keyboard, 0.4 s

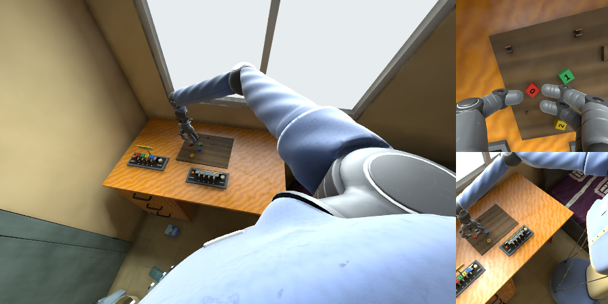R -286 861 749, 0 100 0, 89 0 -45, 29, tips 0 -27 159, 15 25 160, -15 25 160. Base. Head -30 53. Camera 1666, 0 80 60, 100 0 0

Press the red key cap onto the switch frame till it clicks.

> a1 r1 s1 e32 x1
